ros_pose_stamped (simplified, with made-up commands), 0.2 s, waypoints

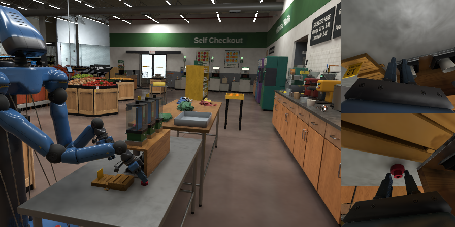R 733 68 35, 49 29 -82, -52 86 0, 35. L 469 192 81, 43 -2 -90, 40 90 17, 16. Base. Camera 1215 -1154 634, -27 95 -18, 96 27 3
right_pose: {position: {x: 0.7333, y: 0.0677, z: 0.0354}, orientation: {x: -0.255, y: 0.919, z: 0.079, w: 0.290}}
right_gripper: {position: 0.0345}
left_pose: {position: {x: 0.4689, y: 0.1924, z: 0.0810}, orientation: {x: 0.218, y: 0.950, z: 0.040, w: 0.220}}
left_gripper: {position: 0.0157}
base: {forward: 0.0000, left: 0.0000, turn_left: 0.000}

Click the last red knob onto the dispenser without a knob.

right_pose: {position: {x: 0.7337, y: 0.0675, z: 0.0355}, orientation: {x: -0.255, y: 0.919, z: 0.080, w: 0.290}}
right_gripper: {position: 0.0003}
left_pose: {position: {x: 0.4688, y: 0.1923, z: 0.0810}, orientation: {x: 0.218, y: 0.950, z: 0.041, w: 0.220}}
base: {forward: -0.0001, left: -0.0001, turn_left: 0.000}
